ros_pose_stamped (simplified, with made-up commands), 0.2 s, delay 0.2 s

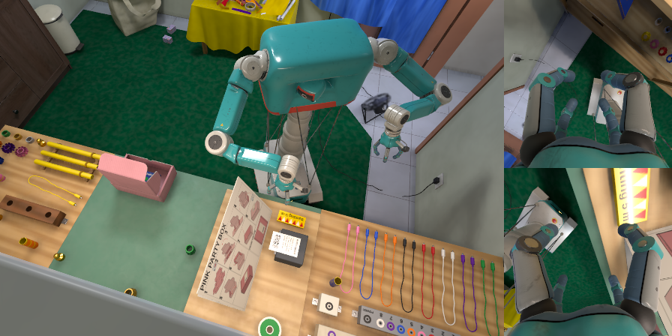R 432 -201 94, -1 1 -100, -1 -100 -1, 107, tips 0 -60 123, 60 0 123, 0 61 123, -60 0 123. L 377 271 153, 29 10 -95, 79 -59 18, 54, tips 0 34 123, 33 0 123, 0 -33 123, -34 0 124. Base. Camera 901 -441 1253, -46 10 -88, 19 98 1
right_pose: {position: {x: 0.4324, y: -0.2007, z: 0.0939}, orientation: {x: -1.000, y: 0.003, z: 0.003, w: 0.007}}
right_gripper: {position: 0.1072}
right_thumb: {thumb_x: 0.0000, thumb_y: -0.0600, thumb_z: 0.1228}
right_index: {index_x: 0.0604, index_y: 0.0000, index_z: 0.1230}
right_middle: {middle_x: 0.0000, middle_y: 0.0606, middle_z: 0.1228}
right_ring: {ring_x: -0.0603, ring_y: 0.0000, ring_z: 0.1233}
left_pose: {position: {x: 0.3768, y: 0.2706, z: 0.1532}, orientation: {x: 0.879, y: 0.452, z: 0.154, w: 0.023}}
left_gripper: {position: 0.0536}
left_thumb: {thumb_x: 0.0000, thumb_y: 0.0335, thumb_z: 0.1231}
left_index: {index_x: 0.0331, index_y: 0.0000, index_z: 0.1232}
left_middle: {middle_x: 0.0000, middle_y: -0.0334, middle_z: 0.1235}
left_ring: {ring_x: -0.0335, ring_y: 0.0000, ring_z: 0.1236}
base: {forward: 0.0000, left: 0.0000, turn_left: 0.000}

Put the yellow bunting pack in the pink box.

right_pose: {position: {x: 0.5305, y: -0.1890, z: 0.0997}, orientation: {x: -0.992, y: -0.126, z: 0.005, w: 0.002}}
right_gripper: {position: 0.1077}
right_thumb: {thumb_x: 0.0000, thumb_y: -0.0602, thumb_z: 0.1228}
right_index: {index_x: 0.0599, index_y: 0.0000, index_z: 0.1226}
right_middle: {middle_x: 0.0000, middle_y: 0.0609, middle_z: 0.1227}
right_ring: {ring_x: -0.0606, ring_y: 0.0000, ring_z: 0.1232}
left_pose: {position: {x: 0.3768, y: 0.2706, z: 0.1530}, orientation: {x: 0.879, y: 0.451, z: 0.154, w: 0.023}}
left_gripper: {position: 0.0534}
left_thumb: {thumb_x: 0.0000, thumb_y: 0.0334, thumb_z: 0.1231}
left_index: {index_x: 0.0337, index_y: 0.0000, index_z: 0.1232}
left_middle: {middle_x: 0.0000, middle_y: -0.0333, middle_z: 0.1235}
left_ring: {ring_x: -0.0342, ring_y: 0.0000, ring_z: 0.1236}
base: {forward: -0.0001, left: 0.0000, turn_left: 0.000}
